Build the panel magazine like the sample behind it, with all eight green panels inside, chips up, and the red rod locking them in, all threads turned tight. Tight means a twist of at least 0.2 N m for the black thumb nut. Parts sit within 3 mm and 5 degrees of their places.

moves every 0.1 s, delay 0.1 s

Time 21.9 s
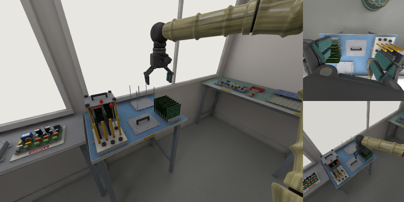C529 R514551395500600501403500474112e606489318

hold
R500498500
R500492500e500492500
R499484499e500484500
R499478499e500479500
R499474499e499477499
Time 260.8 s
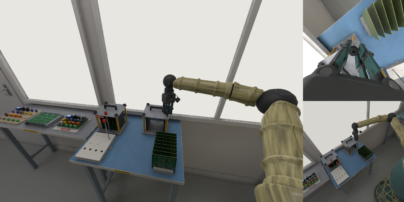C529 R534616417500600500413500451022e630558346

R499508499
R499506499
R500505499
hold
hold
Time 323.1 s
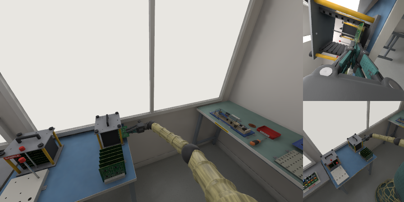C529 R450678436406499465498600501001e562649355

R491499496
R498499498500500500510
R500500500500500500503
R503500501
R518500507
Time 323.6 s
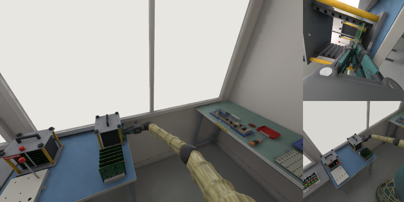C529 R445678434406499466499600501012e560650354

R532498512
R527494510
R509491503
R489493495
R477497491
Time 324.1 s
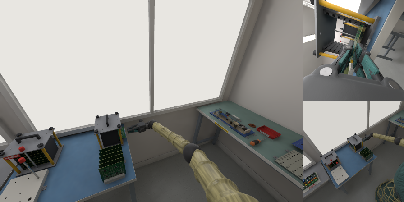C529 R454676438406499466498600500008e565648355

R472500489
R472500490
R475500490
R479500492
R485499494
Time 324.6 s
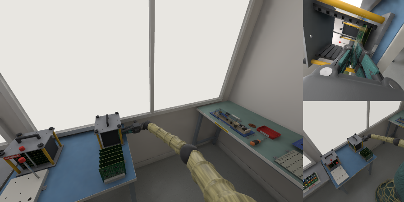C529 R442676433406499465498600501008e560650354

R489499496
R494500498
hold
hold
R506500502
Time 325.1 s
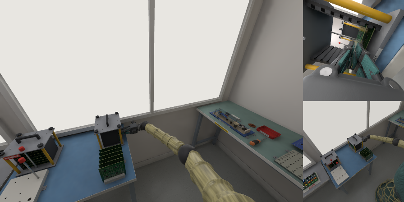C529 R437676431406499466498600501008e558650354

R515500505
R527500510
R534497510501499500500
R532486503507494497500
R526473492514489494505
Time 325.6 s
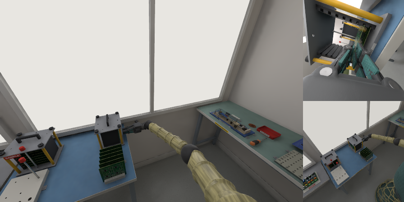C529 R447675435406499465499600501008e563649355

R523460483521484491500
R523454478524481489500
R523450477525480488500
R522451476526480487500
R516455473527479487500
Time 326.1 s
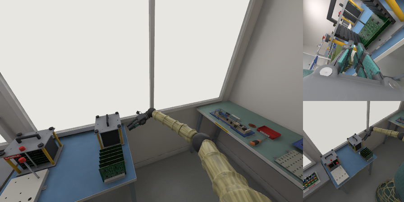C529 R460656426421530447510592538013e579631362

R509460469528478487500
R500468465528477487500
R491476463527478487500
R479487460527478487500
R471494457527478487500e476469510
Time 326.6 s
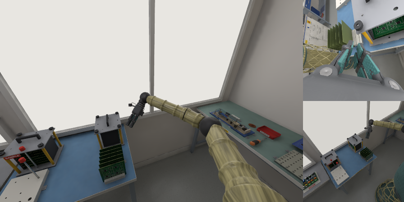C529 R464637410454573449505560580013e586606367

R465500455526479487500e469475509
R463504456525481488500
R462505457524482489500
R464505460523483490500
R470507466519485491500
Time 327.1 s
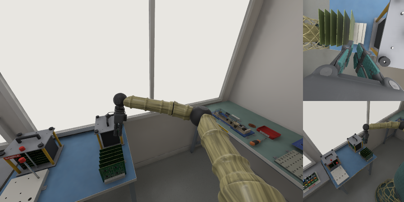C529 R446638387488597480481518597013e569592372

R478509476513489494500e470492501
R489512487507494497500
R497514496
R500510499
R500503500
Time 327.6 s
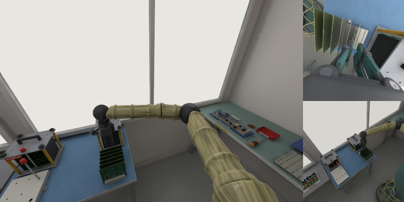C529 R436646376500600500465500594013e556589373

hold
hold
hold
hold
hold
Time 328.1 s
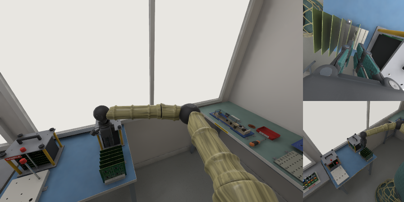C529 R436646376500600500466500594013e556590373

R500500500
hold
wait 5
R500507500e500508500
R500516499
R500522499
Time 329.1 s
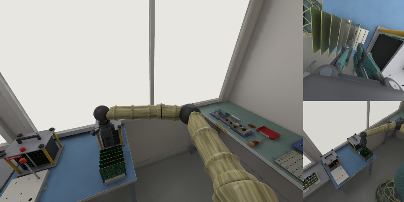C529 R436647376500600500466500594013e556589373

R500521500
R500520499
R500516499
R500510500
hold
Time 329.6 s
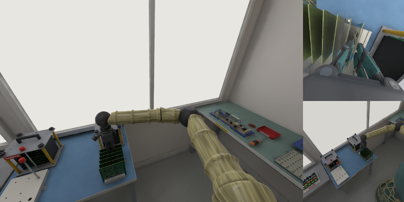C529 R436657376500600500466500594013e556594373

hold
R500499499500500500487
hold
hold
hold
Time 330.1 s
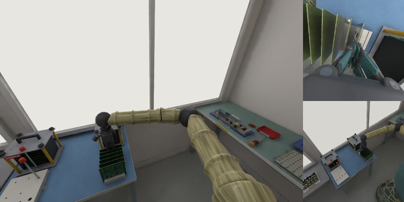C529 R436657376500600500466500594001e556595373

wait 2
R499490500
R501480501500501500500e501492501
R508475506497503502500e513496500
R518478513492506504500
R532486525485512507500
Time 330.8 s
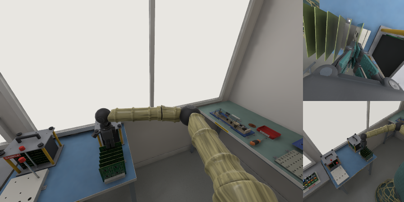C529 R438650377499600498467501594001e559593373

R544498534479516509500
R549502539477518511500e556526490
R550502539477518511500e552529487
R549501537477518510500
R549500538476518510500
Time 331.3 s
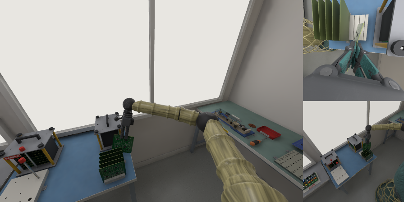C529 R459648393477592467491532594001e584603368

R549501538477518510500
R549501538477518511500
R548501539477518511500e524523486
R544504540476518511500
R531512541474520512500
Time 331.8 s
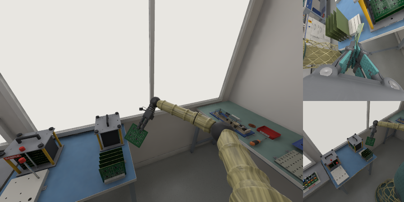C529 R486647414446564445509569572001e602614360

R515521543472522513500
R492532540472521512500
R473539535474520511500
R460541530477518510500
R457539526480517509500e446540496
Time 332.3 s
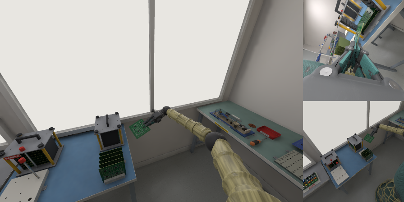C529 R491660436416520450508596526001e592631358

R458530516485513506500e453535493
R462520505490508504500
R469508497495504502500
R476503493
R486499495
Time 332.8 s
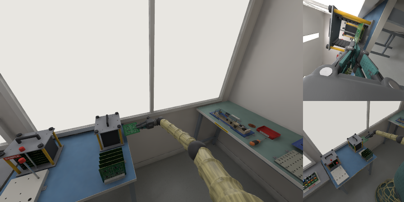C529 R473674444406500465500600501001e572645356

R494499498
hold
hold
R499499499
hold
